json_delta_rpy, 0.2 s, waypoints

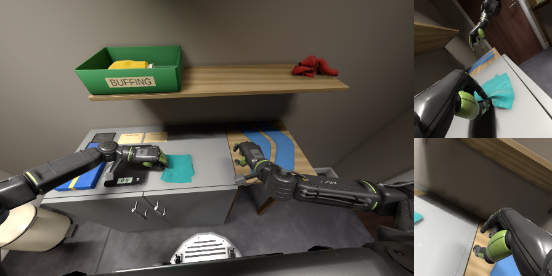R 416 -152 911, 45 22 -86, 89 0 46, 17, tips 15 24 124, 15 69 125, 6 43 74, -10 40 66, -21 39 60. L 432 156 835, 2 -46 -89, -3 88 -47, 0, tips 16 -40 122, 17 -55 123, 7 -45 63, -10 -43 56, -22 -42 51. Base. Camera 100 -6 1380, 67 -5 -74, -8 -100 0

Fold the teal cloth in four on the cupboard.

{"right": {"position": {"x": 0.0, "y": 0.0, "z": -0.4}, "thumb": {"thumb_x": 0.2, "thumb_y": -0.1, "thumb_z": 0.0}, "index": {"index_x": -0.1, "index_y": 0.2, "index_z": 0.0}, "middle": {"middle_x": -0.1, "middle_y": -0.5, "middle_z": -0.7}, "ring": {"ring_x": -0.1, "ring_y": 0.0, "ring_z": -0.6}, "little": {"little_x": 0.3, "little_y": 0.0, "little_z": 0.0}}, "left": {"position": {"x": -0.2, "y": -0.1, "z": -1.5}, "rotation": {"roll": -0.4, "pitch": 0.0, "yaw": 0.0}, "thumb": {"thumb_x": 0.8, "thumb_y": -5.2, "thumb_z": -1.8}, "index": {"index_x": 0.7, "index_y": 4.8, "index_z": -1.7}, "middle": {"middle_x": -0.1, "middle_y": 0.4, "middle_z": 0.0}, "ring": {"ring_x": -0.4, "ring_y": -0.2, "ring_z": 0.2}, "little": {"little_x": 0.6, "little_y": 0.8, "little_z": 0.8}}, "base": {"forward": 0.0, "left": 0.1, "turn_left": 0.0}}
